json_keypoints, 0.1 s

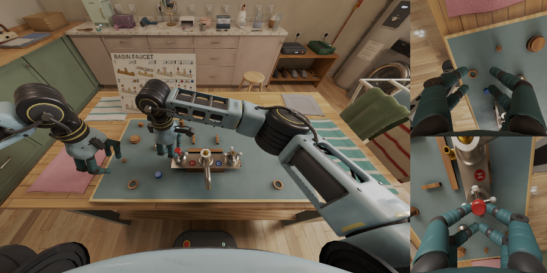R 403 119 119, -1 -1 -100, -99 17 0, 18, tips 19 -17 130, 19 17 130, -19 6 126, -19 -5 126. L 340 311 147, 0 0 -100, 97 -22 0, 36, tips 19 26 131, 19 -26 131, -19 -26 131, -19 26 131. Base. Head 0 51. Camera 129 3 535, 63 0 -78, 0 -100 0
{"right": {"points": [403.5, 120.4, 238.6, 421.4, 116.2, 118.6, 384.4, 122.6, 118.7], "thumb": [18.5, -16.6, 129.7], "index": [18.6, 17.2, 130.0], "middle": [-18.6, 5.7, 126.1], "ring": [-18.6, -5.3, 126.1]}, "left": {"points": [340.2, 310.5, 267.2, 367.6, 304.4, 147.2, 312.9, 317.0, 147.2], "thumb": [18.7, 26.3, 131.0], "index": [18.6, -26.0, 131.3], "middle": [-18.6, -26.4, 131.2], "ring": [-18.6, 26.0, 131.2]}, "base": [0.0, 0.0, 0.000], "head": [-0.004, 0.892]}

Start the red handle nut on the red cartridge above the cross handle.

{"right": {"points": [412.4, 114.3, 239.0, 420.2, 105.5, 119.0, 404.1, 121.5, 118.9], "thumb": [18.7, -0.1, 122.6], "index": [18.6, -8.2, 117.6], "middle": [-18.6, -7.4, 119.1], "ring": [-18.6, 7.7, 119.1]}, "left": {"points": [340.1, 310.1, 267.3, 367.5, 304.1, 147.3, 312.7, 316.7, 147.3], "thumb": [18.7, 26.5, 131.0], "index": [18.6, -26.1, 131.2], "middle": [-18.6, -26.5, 131.2], "ring": [-18.6, 26.1, 131.1]}}
